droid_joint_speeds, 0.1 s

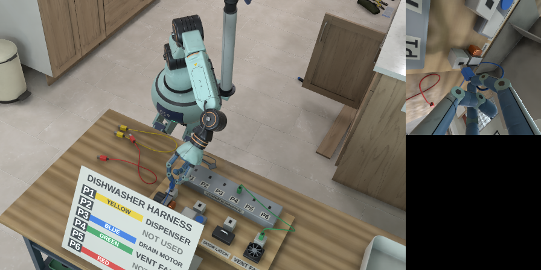R joints -43 26 86 -59 53 86, 546 307 117, 63 -23 -74, 75 -8 66, 11, tips 0 28 101, 8 -1 142, -5 -1 141. Torso joints 152. Base. Camera 1374 736 1333, -64 -26 -72, -46 88 9

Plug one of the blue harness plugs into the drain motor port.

[0.02, 0.04, 0.01, -0.03, -0.04, 0.04, 0.85, 0.000, 0.000, 0.000, 0.000, 0.000, 0.000, 0.000, 0.000, 0.000, 0.000, 0.000, 0.000, 0.00]
